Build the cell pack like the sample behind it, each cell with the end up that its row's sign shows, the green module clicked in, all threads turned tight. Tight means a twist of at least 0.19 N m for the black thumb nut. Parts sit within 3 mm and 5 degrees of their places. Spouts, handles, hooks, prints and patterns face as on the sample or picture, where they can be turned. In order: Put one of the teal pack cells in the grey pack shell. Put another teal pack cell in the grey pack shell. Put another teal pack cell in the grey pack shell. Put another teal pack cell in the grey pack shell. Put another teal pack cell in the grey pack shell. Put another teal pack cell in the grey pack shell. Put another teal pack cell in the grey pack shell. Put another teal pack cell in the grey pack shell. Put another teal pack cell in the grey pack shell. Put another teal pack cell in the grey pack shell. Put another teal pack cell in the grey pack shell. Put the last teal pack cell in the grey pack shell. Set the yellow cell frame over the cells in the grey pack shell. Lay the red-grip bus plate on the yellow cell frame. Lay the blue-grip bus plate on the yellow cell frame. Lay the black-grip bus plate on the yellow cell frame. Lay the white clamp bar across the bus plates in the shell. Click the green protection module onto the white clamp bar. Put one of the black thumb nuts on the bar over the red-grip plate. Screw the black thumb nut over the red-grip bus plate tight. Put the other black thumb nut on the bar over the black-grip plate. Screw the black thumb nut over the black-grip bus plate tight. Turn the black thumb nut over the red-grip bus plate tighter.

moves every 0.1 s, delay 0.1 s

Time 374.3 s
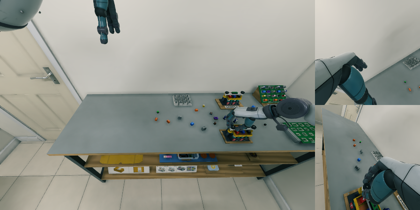C544 R609629344499600500431499573014t522540653i534576655m508572653e671541228 L458519367500600500500500400119t521514652i530370654m506370654e369531309

R500500500500511500500i497478492m500485493
R499499500500516499500t504539483
R499499500500518499500
R498500500500518500500t505536485i494480492m499486493
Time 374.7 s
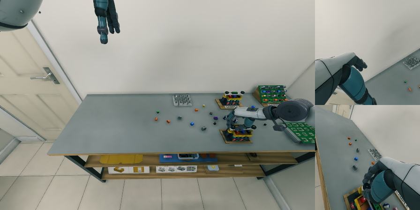C544 R609629344500600500442500581012t520541652i536575655m508572653e671539227 L458519367500600500500500400119t521514652i530370654m506370654e369531309

R498500499500517500500t506532487i494484493m499487494
R499500500501515500500t508529489i495486494m499488495
R500499500501514500500t510527491i497486495m500489495
R500499500500513500500
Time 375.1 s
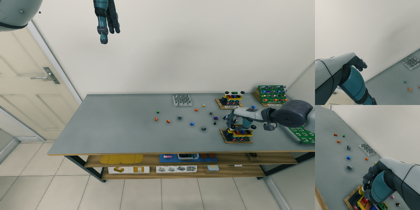C544 R609629344500600500463500593013t516540652i534574654m508573654e671537226 L458519367500600500500500400119t521514652i530370654m506370654e369531309

R500500500500513500500t511528490m500488495
R499500500500512500500
R499499500500509500500t512527491
R499499500499506500500
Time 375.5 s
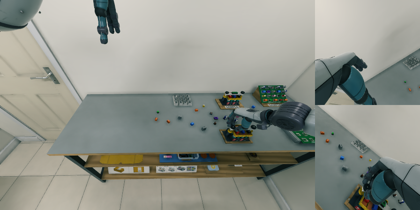C544 R609629344499600501480499598013t517540652i535574654m509574654e671537225 L458519367500600500500500400119t521514652i530370654m506370654e369531309

R499500500500505500500t511528490
R499500500500505499500
R499499500500504499500
R498500500499506500500t510528490i496485494
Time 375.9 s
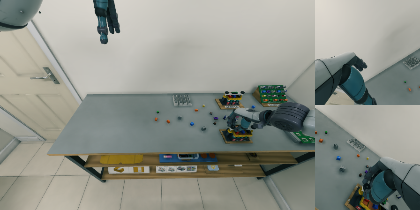C544 R609629344500600501487499599014t519540653i535574655m509573654e671537226 L458519367500600500500500400119t521514652i530370654m506370654e369531309

R498500500499510500500
R498500500500512500500
R498500500500513500500t511529489
R499500500499511500500t506515496i498492498m499494498
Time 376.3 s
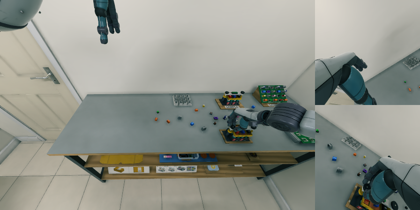C544 R609629344500600501499499600014t519539653i535574654m509574654e671539227 L458519367500600500500500400119t521514652i530370654m506370654e369531309

Rt500501500i500501500m500499500
Rt500499500m500500499
R499500500i500501500m500501500
Rt501500500i500501500
